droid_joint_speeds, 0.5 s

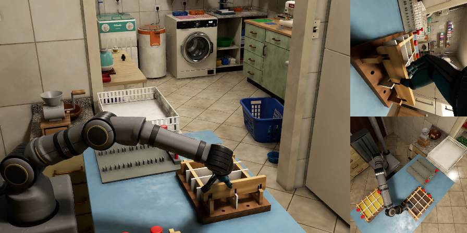R joints 22 57 -8 50 58 75 -145, 637 -122 111, 53 4 -84, -3 100 3, 8, tips 14 27 104, 20 48 106, 6 48 105. Torso joints 578. Base. Camera 190 -1015 752, 28 88 -39, 95 -31 -2

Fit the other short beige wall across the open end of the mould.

[-0.03, 0.03, -0.06, 0.01, 0.06, 0.00, -0.04, 1.00, 0.000, 0.000, 0.000, 0.000, 0.000, 0.000, 0.000, 0.000, 0.000, 0.000, 0.000, 0.000, 0.000]
